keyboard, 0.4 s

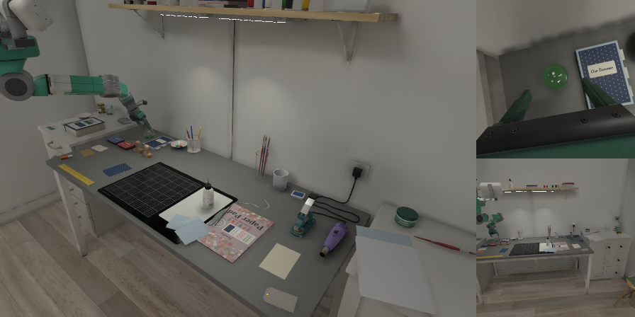R -597 715 1803, 27 90 35, 79 0 -61, 97. Base. Camera 811, 1 46 89, 100 -3 0

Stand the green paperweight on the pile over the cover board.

> d12 f45 w15
